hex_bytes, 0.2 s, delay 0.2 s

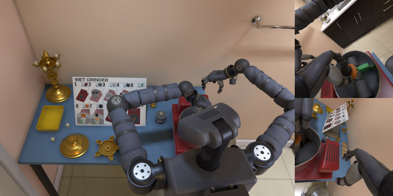R 383 1021 988, -1 100 -1, -92 0 40, 66, tips 15 6 124, 24 87 126, 7 88 125, -10 40 66, -21 39 59. L 299 1025 802, 0 100 1, -99 0 -13, 49, tips 21 -14 124, 24 -79 125, 4 -77 125, -10 -42 58, -22 -40 53. Base. Camera 1254, 2 75 67, 100 -3 0

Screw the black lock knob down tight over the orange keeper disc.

8008008008008008004DB8008008008008008008008008008008008008008008007FE82A6DC7E680A7E23F27FC8637FE80079D7FE7FF7A07FE8007FA8118037FB80F800800800
